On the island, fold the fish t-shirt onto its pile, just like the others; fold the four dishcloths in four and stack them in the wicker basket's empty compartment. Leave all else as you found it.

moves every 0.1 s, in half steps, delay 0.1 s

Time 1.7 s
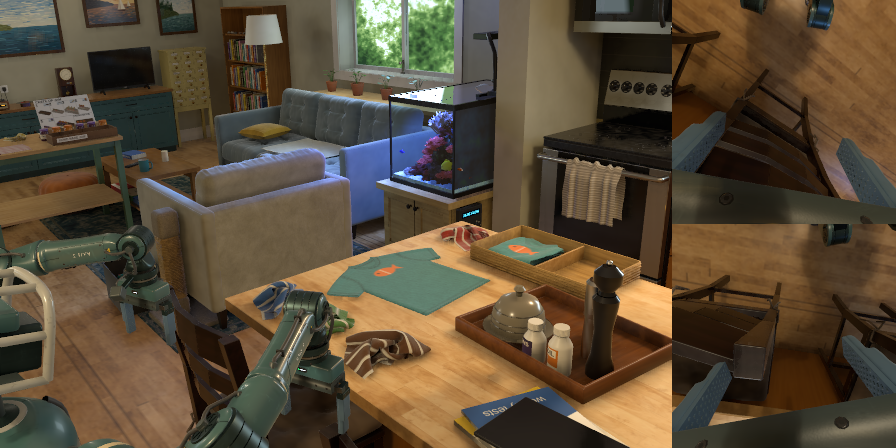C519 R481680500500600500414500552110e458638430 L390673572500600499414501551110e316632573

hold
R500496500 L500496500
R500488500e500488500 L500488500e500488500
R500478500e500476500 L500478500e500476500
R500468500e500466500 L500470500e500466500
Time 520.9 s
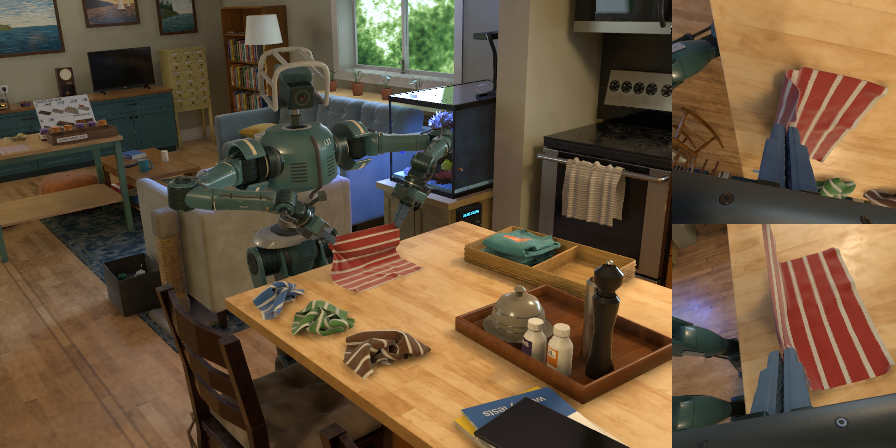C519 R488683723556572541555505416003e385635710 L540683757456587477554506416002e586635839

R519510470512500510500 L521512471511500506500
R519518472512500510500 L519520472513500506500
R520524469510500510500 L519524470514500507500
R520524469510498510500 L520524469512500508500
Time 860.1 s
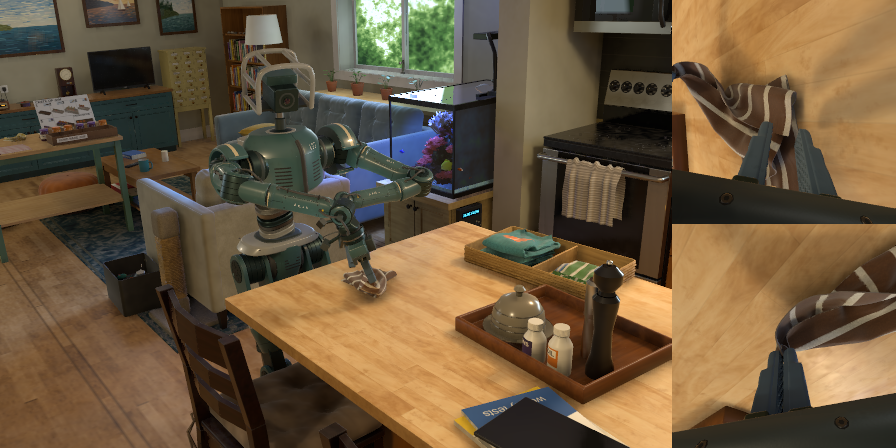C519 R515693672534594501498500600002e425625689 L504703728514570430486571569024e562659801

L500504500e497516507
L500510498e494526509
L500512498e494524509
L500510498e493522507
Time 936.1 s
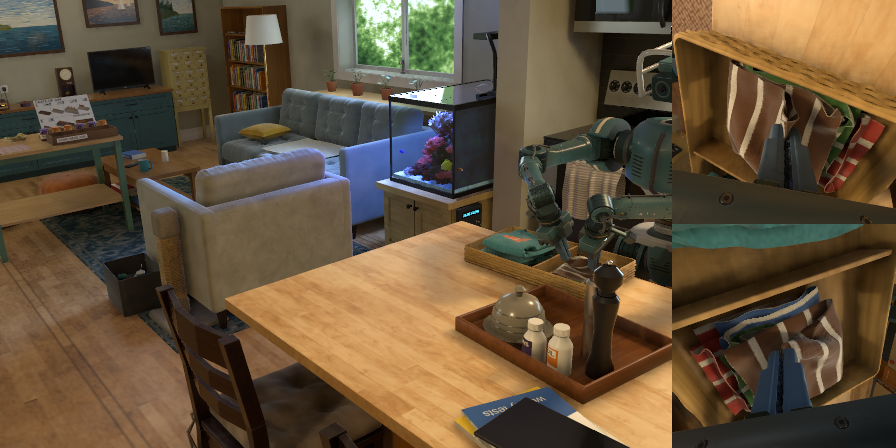C519 R657694701540591507571464561002e649637771 L672693685513591538429536439003e740641659

hold
hold
R498500498 L500500498
R493506495502500498500 L495506495502500498500
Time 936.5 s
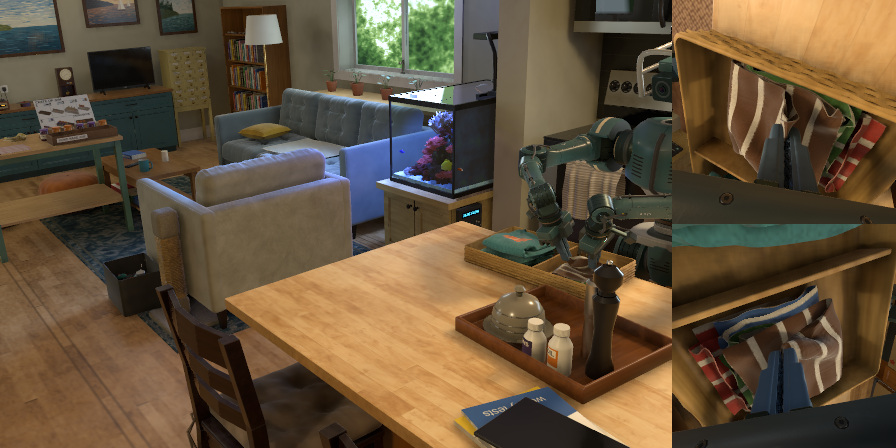C519 R657694701540591507571464561002e649637771 L672693685513591539429535439003e740641659

R490512492 L491512494503500495500
R490514490503498495500 L488514492503500495500
R488512490 L488514490
R490510490502500498500 L490512492502500498500
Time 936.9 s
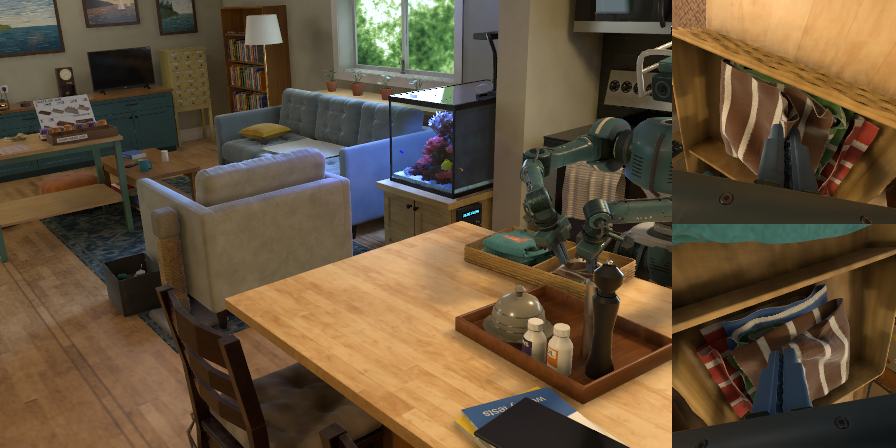C519 R655697699542590509570461560002e652639766 L670696683515590540430539440003e736643663

R490510492 L493510493
R490510492502500498500 L493510493502500498500
R492508491 L492508491
R495504495 L495504495
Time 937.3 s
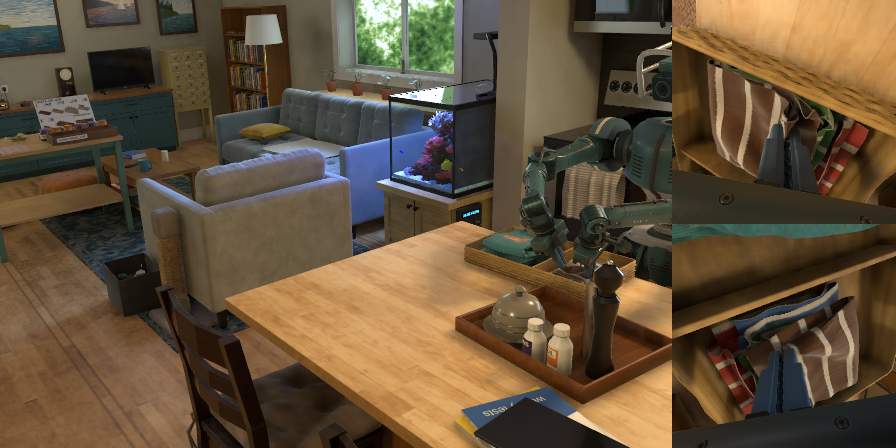C519 R653699697544589510569460560002e655640762 L668698682516590541430540440003e733643666

hold
hold
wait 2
R500500500 L500500500
R497500496 L495500497
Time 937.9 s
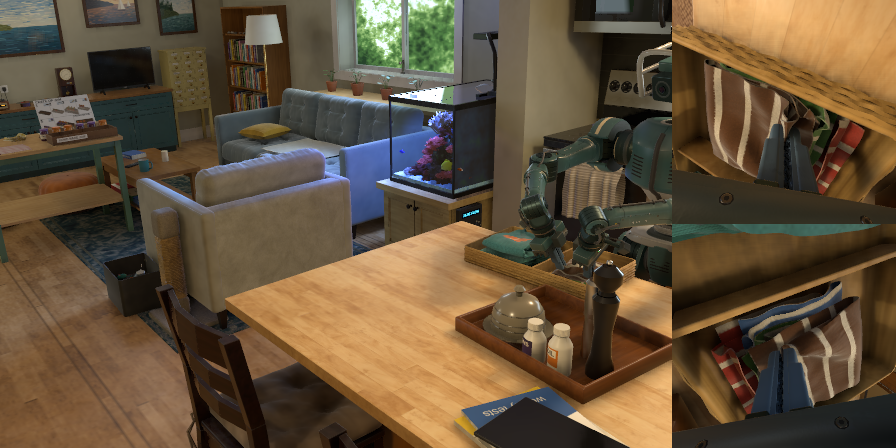C519 R653699697544589510569460560002e655640761 L668698681516590541430540440003e733643666

R490500492 L490500492
R490500492 L488500492502500500500
R495500495
hold
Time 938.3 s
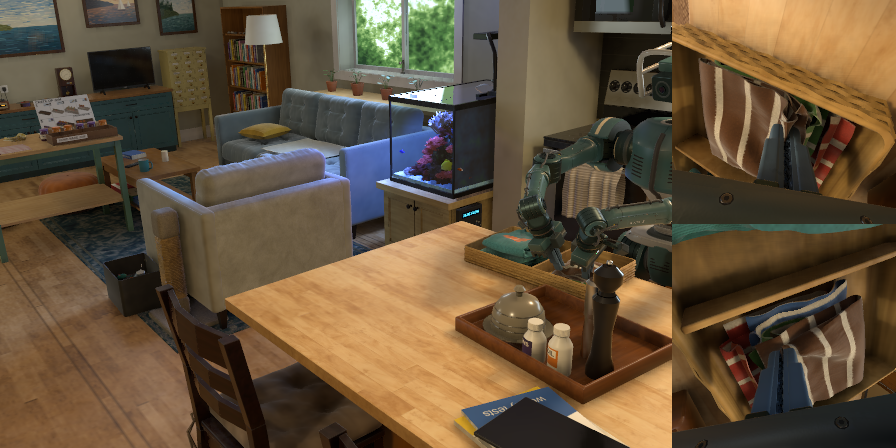C519 R651699696544590510569460560002e657641758 L666698680516589542431541441003e731643669

hold
hold
R500500500502500500513 L500500500500500500512
hold
hold
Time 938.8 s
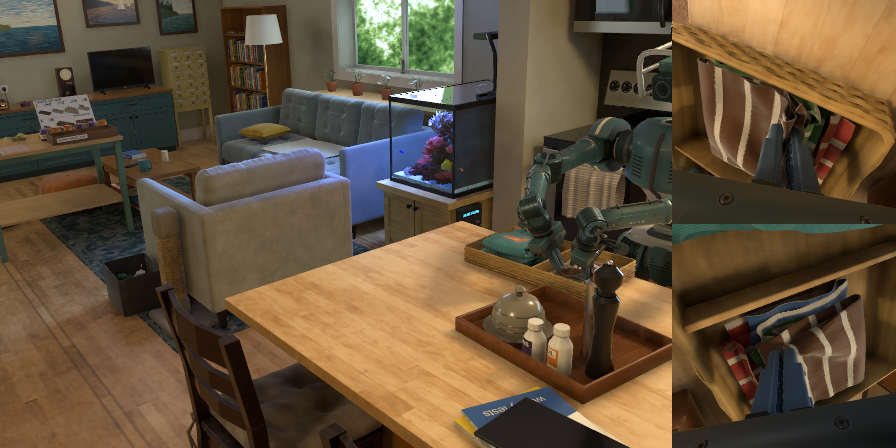C519 R651699696544589511569459560008e658641758 L666698680516589542431541441014e731643669

hold
hold
hold
R493500493496500503500 L493500493496500503500
R485500487493500507500 L485500487493500507500
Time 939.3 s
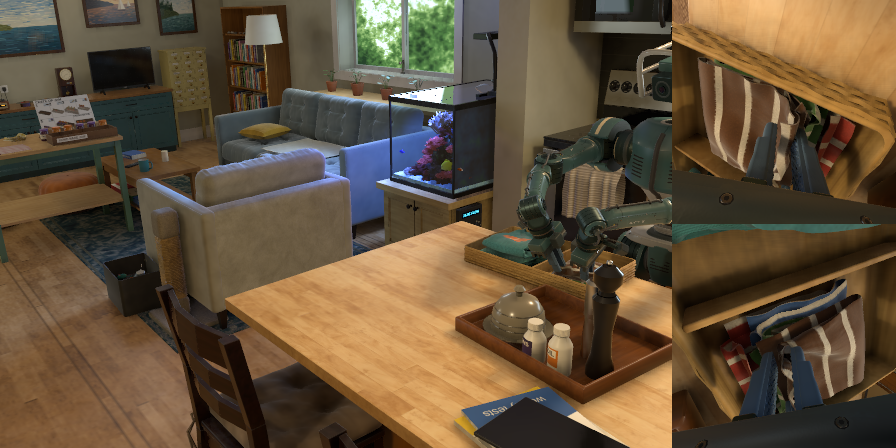C519 R651699695543590510569460560015e658641757 L666698680516589542430540440015e730643669

R483500485492500510500 L480500483491500508500
R483498485492500510500 L483498485491500508500
R488488490492500510500 L488488492492500510500
R495476495492502510500 L495476495492500512500e521478471
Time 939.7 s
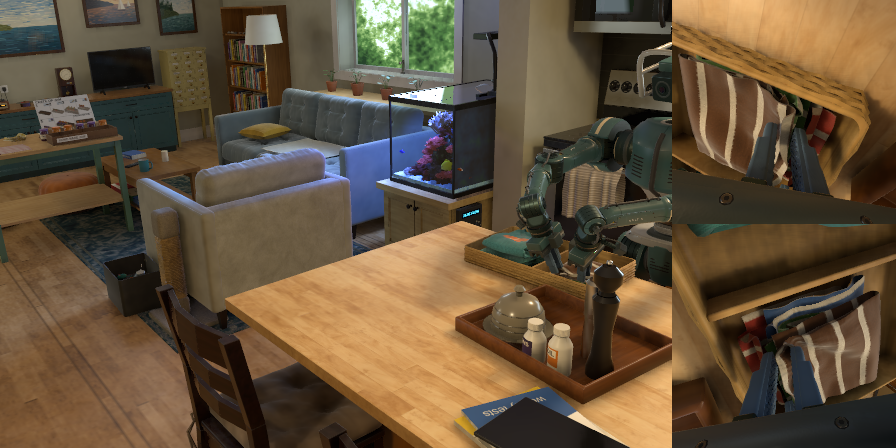C519 R647699692537593505572468562015e657639758 L662697677511593536428532438015e731642669

R498472498492502510500 L497470496492500512500
R498468500490500510500 L500468498492500510500
R505456513492500510500 L513456504492500510500
R514442530493500507500e467460560 L530442508494500509500
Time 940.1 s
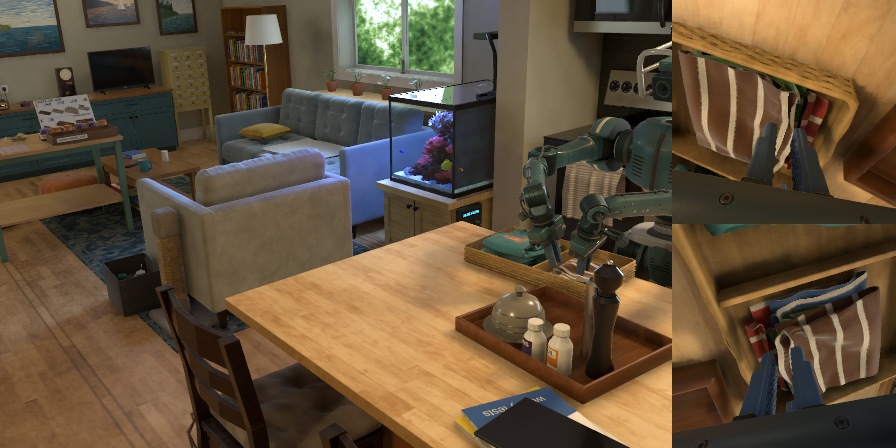C519 R647692692530595498574478564015e651634767 L662691676503595530426522437015e736636662

R519434537493500507500e470456563 L539432513493500507500
R520434539493500507500e476456556 L539432513493500507500
R517438535493498507500 L537436513493500507500
R517438535495500507500 L537436513495500507500e542462475
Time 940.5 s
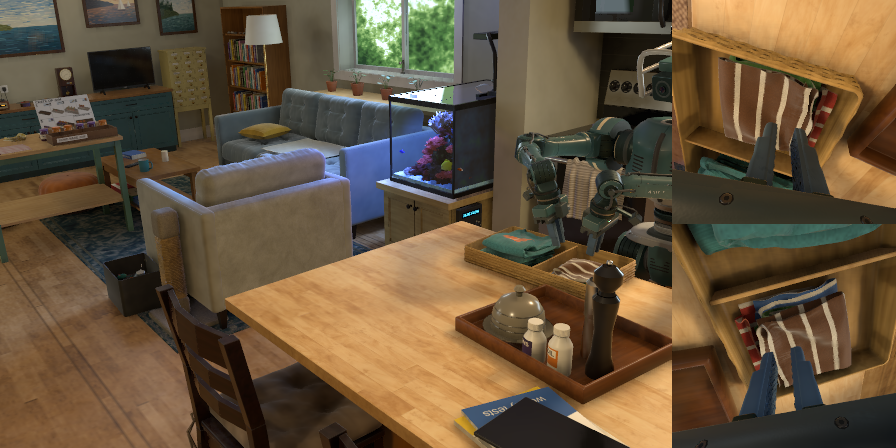C519 R651678700524597493575486564015e646625780 L670676679497597525425514435015e747629654

R519436537495500507500 L539434513495500507500
R517440535493500507500 L537440511493500505500
R510464520 L522464506
R503488506
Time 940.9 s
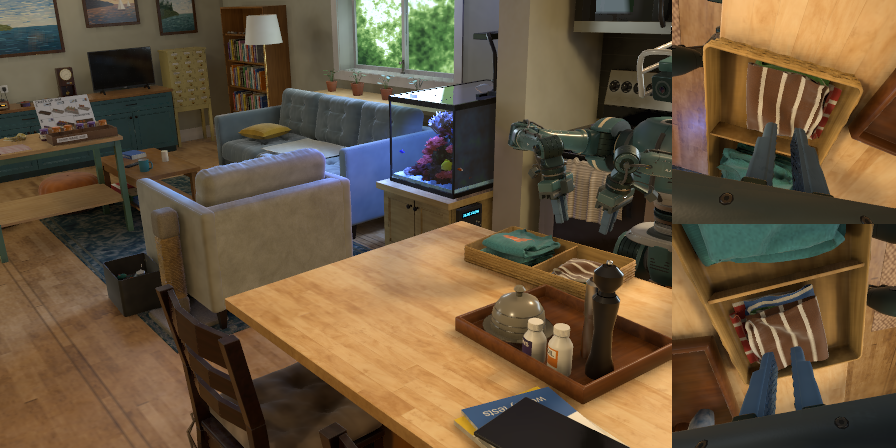C519 R654664707518598488576494565015e644619789 L678663682492598520424507435015e753622650

L498502498502500500500
hold
R501496504500498500540 L504494501500500500540
R504474522500500502540 L520472506496500501540
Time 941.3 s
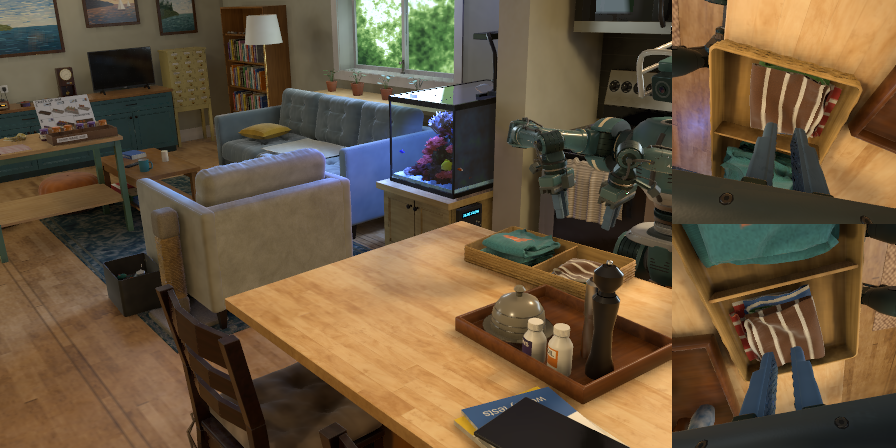C519 R655664708519598488576493565015e644618789 L678663682492598520425507435015e754622650

R508448541501500506540 L534448510494500501540
R512436553502500508540 L543436512494500501540
R515436554501500506540 L543436512494500501540e526462497
R512438553501500506540 L543438510494502499540e526460499
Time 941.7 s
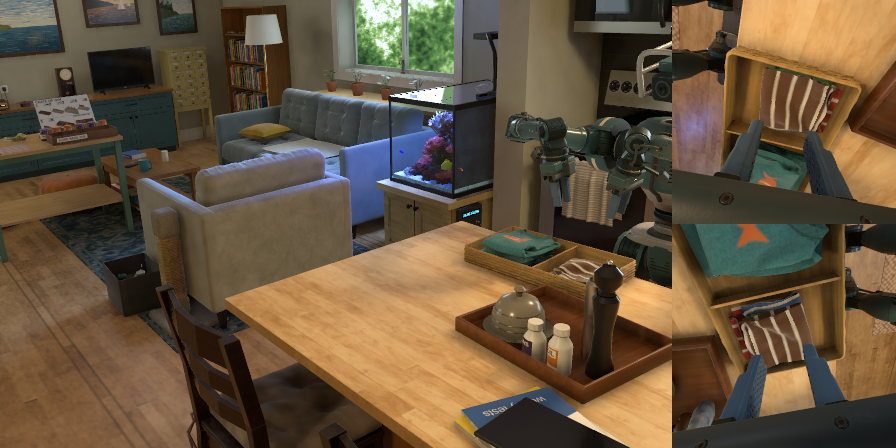C519 R657653717514598489576496565046e644613797 L686651684491598516425504434050e759615649

R510438551501500506540 L543438510494500499540e523464502
R512436551501500506540e510468539 L543438510494500499540e523466502
R511442547501498506540e511468535 L541442510494500499537
R508464529501498504532e506484521 L526464507
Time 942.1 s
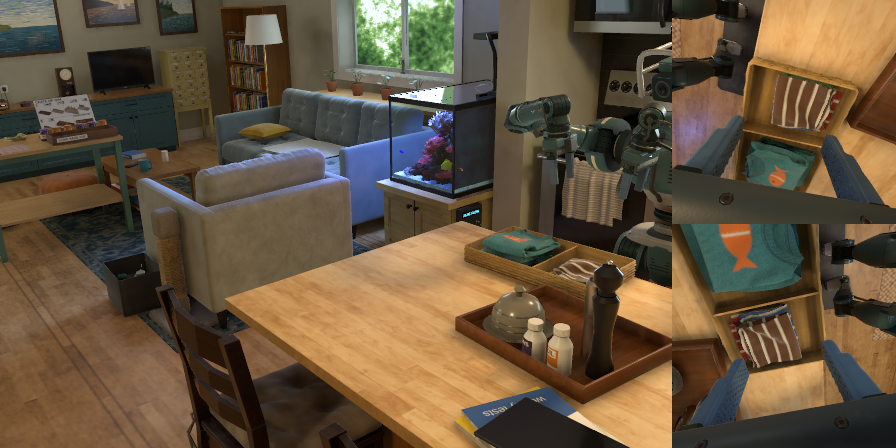C519 R659639728510599489576500565082e646606806 L695638686491599511424500435086e764607649

R502490510
hold
hold
L500500500
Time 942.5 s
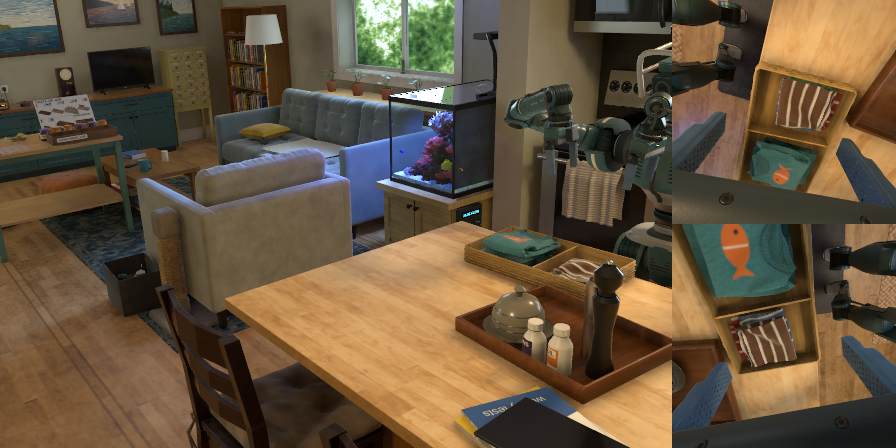C519 R660636730509599489576500566110e646606806 L697635687491599511424500435110e765607649

hold
hold
hold
hold
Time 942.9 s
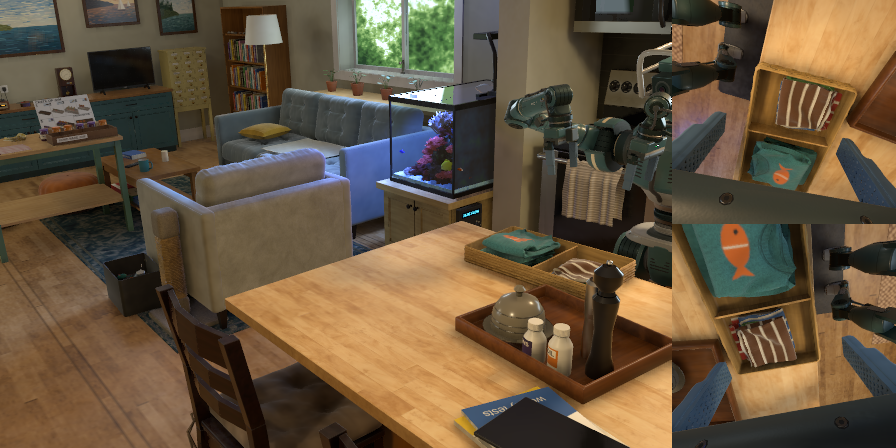C519 R660636730509599489576500566110e646606806 L697635687491599511424500435110e765607649

hold
hold
hold
hold
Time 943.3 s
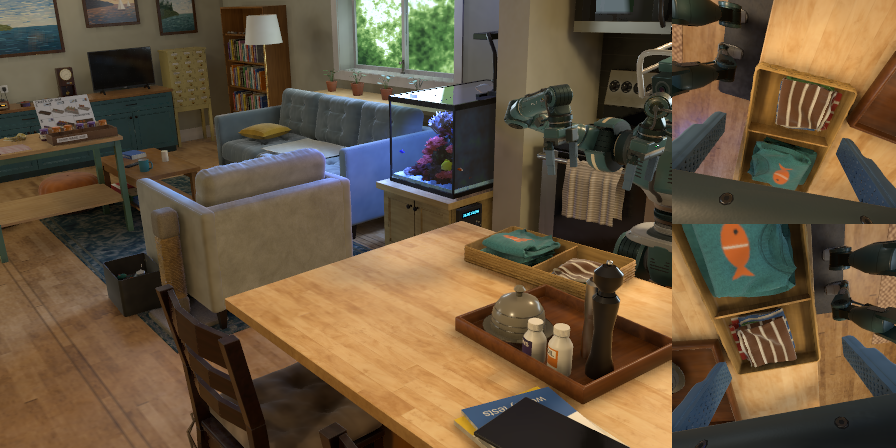C519 R660636730509599489576500566110e646606806 L697635687491599511424500435110e765607649

hold
hold
hold
hold
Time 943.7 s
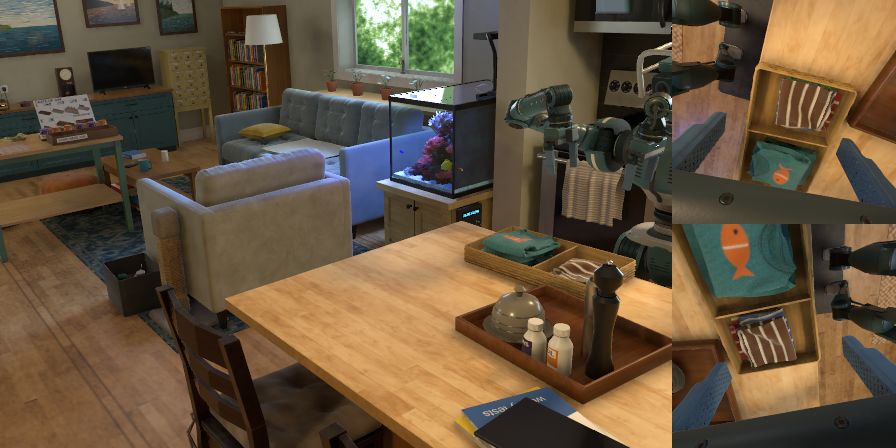C519 R660636730509599489576500566110e646606806 L697635687491599511424500435110e765607649

done
